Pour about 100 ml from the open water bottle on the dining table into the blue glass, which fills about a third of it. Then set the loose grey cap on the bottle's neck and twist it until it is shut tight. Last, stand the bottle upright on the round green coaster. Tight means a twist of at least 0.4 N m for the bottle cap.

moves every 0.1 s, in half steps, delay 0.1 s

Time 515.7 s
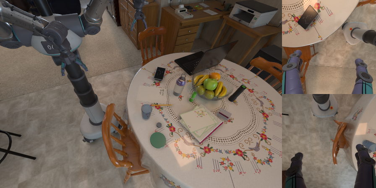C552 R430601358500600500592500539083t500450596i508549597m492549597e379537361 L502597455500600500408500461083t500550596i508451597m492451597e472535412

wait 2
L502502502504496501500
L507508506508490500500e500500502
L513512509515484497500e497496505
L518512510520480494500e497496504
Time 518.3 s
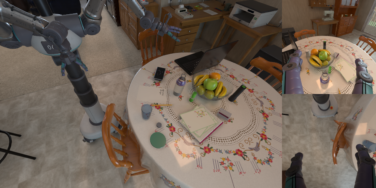C552 R431601358500600500592500539083t500450596i508549597m492549597e379537361 L552580403593531479478500402083t500550596i508451597m492451597e470531417

hold
hold
R498484502500490500500
R498468502500480500500
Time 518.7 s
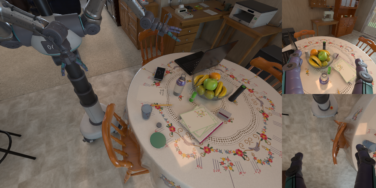C552 R431601358500600500592500539083t500450596i508549597m492549597e379537361 L552580403593531479478500402083t500550596i508451597m492451597e470531417

R496458499500472500500
R496452501500468500500
R498448502500466500500
R498448502500464500500
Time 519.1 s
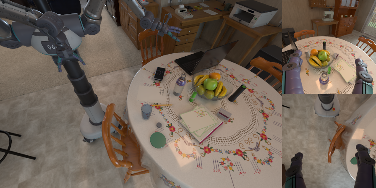C552 R430593358500600500583500556083t500450596i508549597m492549597e376535361 L552580403593531479478500402083t500550596i508451597m492451597e470531417

R496448499500464500500
R496448499500466500500
R496448501500466500500
R498448502500464500500
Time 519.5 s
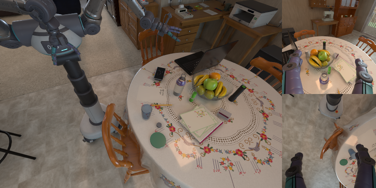C552 R429581358500600500565500576083t500450596i508549597m492549597e374534361 L552580403593531479478500402083t500550596i508451597m492451597e470531417

R498448502500464500500
R496448501500466500500
R496448501500466500500
R496448501500466500500
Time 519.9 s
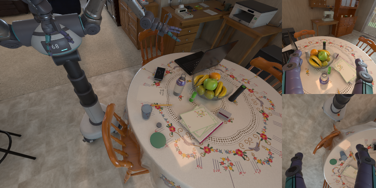C552 R429570358500600500542500591083t500450596i508549597m492549597e373533362 L552580403593531479478500402083t500550596i508451597m492451597e470531417

R498448502500466500500
R498450502500466500500
R498460502500472500500
R498472502500480500500
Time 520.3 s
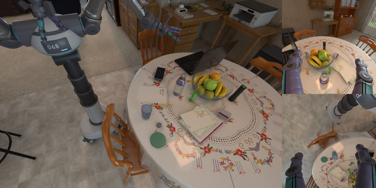C552 R428558359500600500517500599083t500450596i508549597m492549597e375533364 L552580403593531479478500402083t500550596i508451597m492451597e470531417

R498486500
hold
R500498500
hold
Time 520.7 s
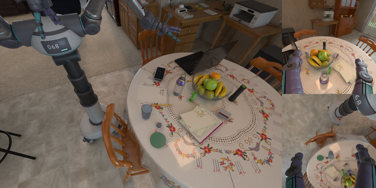C552 R428554359500600500508500600083t500450596i508549597m492549597e377533365 L552580403593531479478500402083t500550596i508451597m492451597e470531417

hold
hold
R500504500e503508496 L500504500
R500512500e503516496 L500512500e500512502
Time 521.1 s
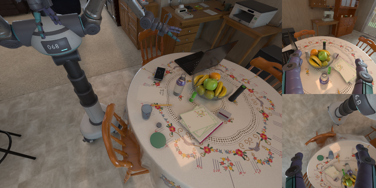C552 R428554359500600500508500600083t500450596i508549597m492549597e377533365 L552581403593531479478500402083t500550596i508451597m492451597e470531417

R500520500e500522500 L500520500e498520502
R498528502e500530500 L498526500e498528500
R498536502e500538500 L498534500e498536500
R500542500e500542500 L500542500e500542500
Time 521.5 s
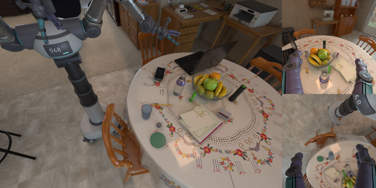C552 R428560359500600500508500600083t500450596i508549597m492549597e377538365 L552586403593531479478500402083t500550596i508451597m492451597e470536417

R500548500e498542498 L500548500e504544499
R500552500e495542495 L500552500e506546499
R498546500e498542498 L500546502e502544498
R500544500e500542500 L500542502e500542500
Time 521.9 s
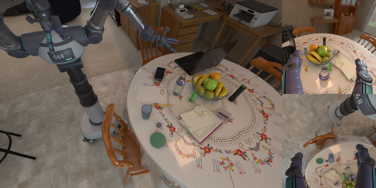C552 R428571359500600500508500600083t500450596i508549597m492549597e376547364 L552597403593531479478500402083t500550596i508451597m492451597e471546416

R500542500e500542500 L500542500e500542500
R500540502e500542500 L500542500e500542500
R498542500e500542500 L500542500e500542500
R498544500e500542500 L498542500e500542500
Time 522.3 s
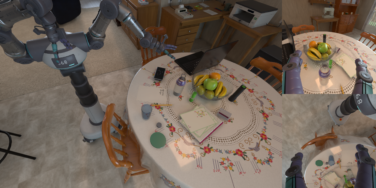C552 R428580359500600500508500600083t500450596i508549597m492549597e376556364 L552606403593531479478500402083t500550596i508451597m492451597e471555416

R500540500e502542500 L498540500e498540500
R500540500e502542500 L500540500e500540500
R500540502e502540500 L500540502e500540500
R500538502e502540502 L500538502e500540500
